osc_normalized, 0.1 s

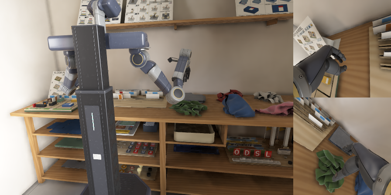R 352 -462 223, 0 0 -100, 100 0 0, 96, tips 15 -12 123, 21 106 124, 4 106 125, -13 107 122, -28 104 102. L 571 316 119, 0 1 -100, -83 -55 0, 14, tips 15 -32 124, 24 -61 126, 6 -62 125, -10 -40 66, -21 -39 59. Base. Camera -1003 -441 477, 95 17 -26, 17 -98 -3

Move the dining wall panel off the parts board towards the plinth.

[0.000, 0.000, 0.000, 0.000, 0.000, 0.000, -1.00, 0.000, 0.000, 0.000, 0.000, 0.000, 0.000, 0.000, 0.000, 0.000, 0.000, 0.000, 0.000, 0.000, 0.000, 0.000, 0.051, -0.148, 0.001, 0.007, -0.002, -0.105, 0.70, 0.000, 0.000, 0.000, 0.000, 0.000, 0.000, 0.000, 0.000, 0.000, 0.000, 0.000, 0.000, 0.000, 0.000, 0.000, 0.000, 0.000, 0.000]
